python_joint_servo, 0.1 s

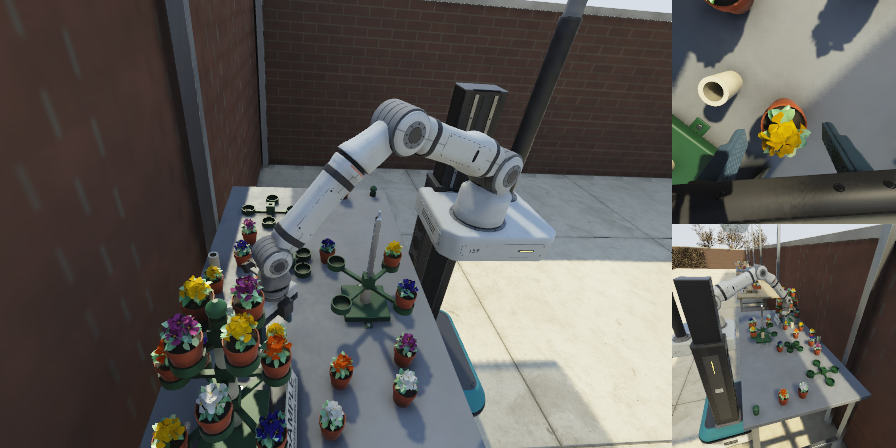R joints 64 62 74 0 44 65, 347 -589 821, 0 0 -100, -78 63 0, 78. Torso joints 561. Base. Camera 914 -534 1506, -83 10 -55, 8 99 7
arm.servo_j([1.118, 1.088, 1.287, 0.001, 0.771, 1.136])
arm.gripper.move(0.078)
torso.move(0.561)
base.move(0.000, 0.000, 0.000)

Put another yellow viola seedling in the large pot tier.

arm.servo_j([1.118, 1.135, 1.272, 0.001, 0.737, 1.136])
